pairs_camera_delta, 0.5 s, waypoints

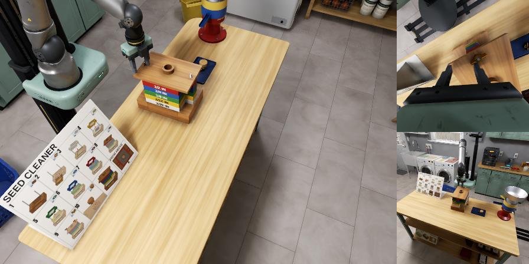R -230 -265 1185, -1 57 82, 72 -57 41, 52. Base. Camera 1052, 1 -57 -82

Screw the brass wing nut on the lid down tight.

position x=-27 y=-22 z=+16 rotation rx=-0.2 ry=-0.2 rz=+0.1 grip=-1 | base forward=+0 left=+0 turn_left=+0.0
